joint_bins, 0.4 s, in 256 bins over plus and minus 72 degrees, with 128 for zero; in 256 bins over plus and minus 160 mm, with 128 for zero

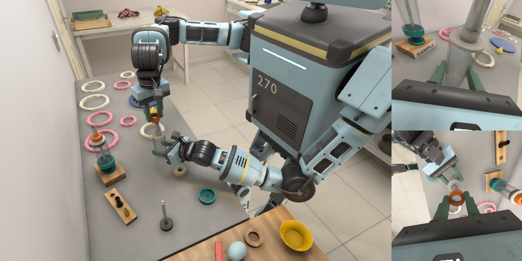R joints 104 34 -88 94 -86 94 -38, 481 -164 236, 1 0 -100, 99 14 1, 35. L joints 34 -2 -46 85 -142 37 -22, 476 -170 75, 46 -82 -35, -87 -49 0, 48. Torso joints 511. Base. Camera 667 440 699, -38 -66 -65, -86 50 0

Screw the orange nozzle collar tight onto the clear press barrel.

126 128 129 128 127 129 80 63 128 128 128 128 128 128 128 95 128 128 128 128
